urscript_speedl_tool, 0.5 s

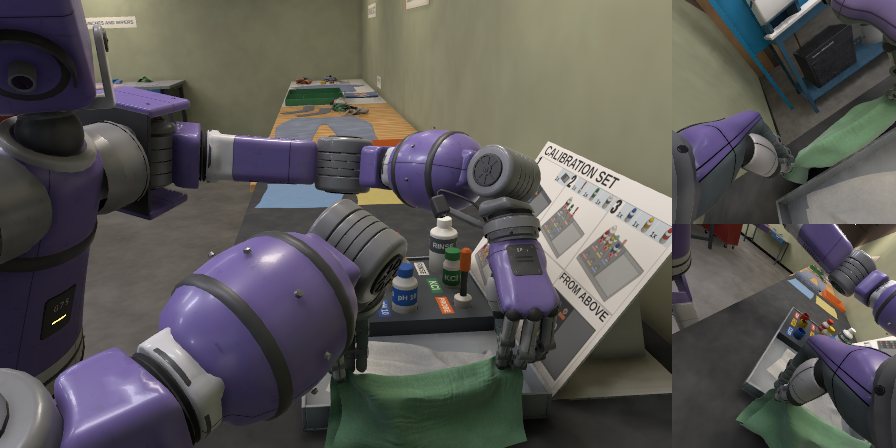R -9 372 502, 0 100 0, -4 0 100, 0, tips 14 38 125, 21 51 126, 1 53 126, -13 47 121. L 195 371 511, 0 100 0, -4 0 100, 0, tips 15 -44 124, 23 -50 126, 7 -51 125, -13 -47 122. Base. Camera 480, -1 36 93, 100 3 0

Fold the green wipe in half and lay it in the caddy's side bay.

speedl(in_tool([0.000, 0.072, 0.042, 0.00, 0.00, 0.00]), a=5) # right
rq_move(255) # right
set_thumb([0.000, 0.000, 0.000]) # right
set_index([0.000, 0.000, 0.000]) # right
set_middle([0.000, 0.000, 0.000]) # right
set_ring([0.000, 0.000, 0.000]) # right
speedl(in_tool([0.001, 0.073, 0.042, -0.06, 0.00, -0.01]), a=5) # left
rq_move(255) # left
set_thumb([0.000, 0.000, 0.000]) # left
set_index([0.000, 0.000, 0.000]) # left
set_middle([0.000, 0.000, 0.000]) # left
set_ring([0.000, 0.000, 0.000]) # left
set_base([0.000, 0.000, 0.000])
